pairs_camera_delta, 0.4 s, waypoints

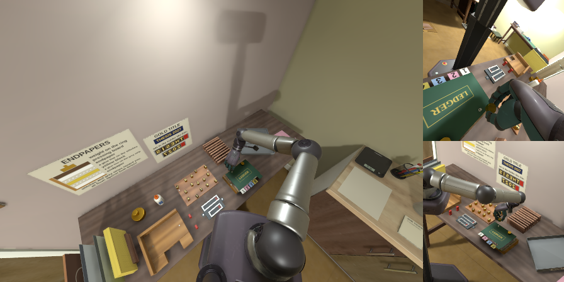R 142 171 932, 0 61 80, -48 70 -53, 16, tips 15 31 124, 21 62 125, 4 62 125, -13 56 122, -28 57 110. Base. Camera 974, 0 -61 -79

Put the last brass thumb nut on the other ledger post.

position x=+3 y=+6 z=+4 rotation rx=-0.3 ry=+0.2 rz=-0.1 grip=-14 thumb thumb_x=+1 thumb_y=+14 thumb_z=-4 index index_x=-1 index_y=-9 index_z=-3 middle middle_x=+0 middle_y=-5 middle_z=-2 ring ring_x=+0 ring_y=+1 ring_z=+0 | base forward=+0 left=+0 turn_left=+0.0
